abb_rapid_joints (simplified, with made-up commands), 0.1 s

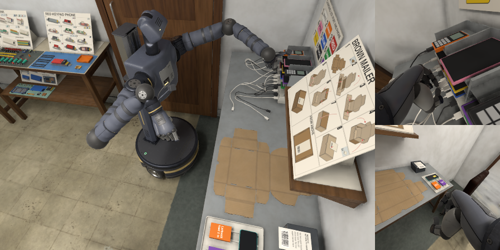R joints 81 86 -37 125 -101 104 -98, 419 -399 1040, 24 24 -94, 71 -70 0, 13, tips 17 28 106, 17 67 108, 6 43 74, -10 40 66, -22 39 60. L joints 110 34 -116 70 -108 98 -38, 666 376 899, 33 8 -94, 26 -97 1, 0, tips 17 -36 107, 19 -55 109, 7 -44 74, -10 -40 66, -21 -39 60. Torso joints 521. Base. Camera 768 -862 1804, -34 54 -77, 88 46 -6
T_ROB_R: MoveAbsJ [81.3,85.7,-37.3,124.5,-100.8,103.6,-97.9], v10, fine, tool0;
T_ROB_R: g_MoveTo 12.6;
T_ROB_R: Set_thumb [17.1,27.5,106.1];
T_ROB_R: Set_index [17.3,66.9,108.0];
T_ROB_R: Set_middle [6.4,43.4,73.9];
T_ROB_R: Set_ring [-10.3,39.9,66.1];
T_ROB_R: Set_little [-21.7,38.6,60.0];
T_ROB_L: MoveAbsJ [110.1,34.1,-116.2,69.6,-107.6,97.8,-38.0], v10, fine, tool0;
T_ROB_L: g_MoveTo 0.0;
T_ROB_L: Set_thumb [17.3,-35.8,106.6];
T_ROB_L: Set_index [18.8,-54.9,108.8];
T_ROB_L: Set_middle [6.6,-43.8,74.1];
T_ROB_L: Set_ring [-9.6,-40.5,65.5];
T_ROB_L: Set_little [-21.3,-39.2,59.7];
Set_torso [521.1];
Set_base [0.0,0.0,0.0];

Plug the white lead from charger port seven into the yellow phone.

T_ROB_R: g_MoveTo 13.0;
T_ROB_R: Set_thumb [17.2,27.0,105.8];
T_ROB_R: Set_index [17.3,67.6,107.2];
T_ROB_R: Set_middle [6.4,43.5,74.1];
T_ROB_R: Set_ring [-10.4,39.9,66.0];
T_ROB_R: Set_little [-21.4,38.6,60.0];
T_ROB_L: MoveAbsJ [110.1,34.1,-116.2,69.5,-107.6,97.8,-38.1], v10, fine, tool0;
T_ROB_L: Set_thumb [17.8,-38.6,105.2];
T_ROB_L: Set_index [19.7,-48.8,106.2];
T_ROB_L: Set_middle [6.6,-43.9,74.3];
T_ROB_L: Set_little [-21.1,-39.3,59.8];
